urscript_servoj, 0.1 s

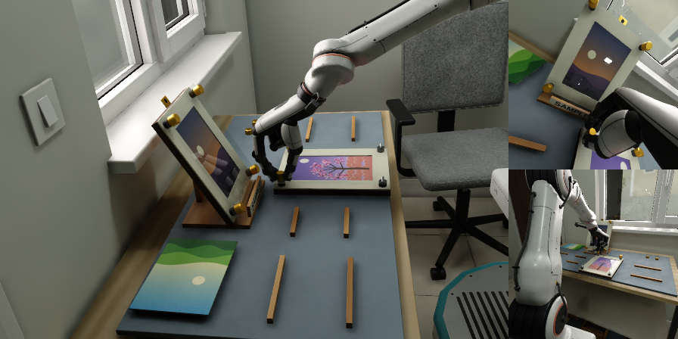R joints -9 19 95 -37 42 34, 727 66 69, -1 1 -100, 95 -31 -1, 12, tips 24 50 177, 34 82 178, 9 86 179, -15 61 79, -31 59 72. Torso joints 327. Base. Camera 647 1109 632, 12 -88 -47, -99 -8 -10
servoj([-0.1547, 0.3262, 1.6543, -0.6511, 0.7347, 0.5861])
rq_move(232)
set_thumb([0.024, 0.050, 0.177])
set_index([0.034, 0.082, 0.178])
set_middle([0.009, 0.086, 0.179])
set_ring([-0.015, 0.061, 0.079])
set_little([-0.031, 0.059, 0.072])
set_torso([0.327])
set_base([0.000, 0.000, 0.0000])

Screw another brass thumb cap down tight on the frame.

servoj([-0.2230, 0.3816, 1.5771, -0.8980, 0.9894, 0.9455])
rq_move(255)
set_thumb([0.023, 0.061, 0.174])
set_index([0.033, 0.078, 0.176])
set_middle([0.009, 0.078, 0.175])
set_little([-0.031, 0.059, 0.073])
set_base([0.000, 0.000, 0.0002])
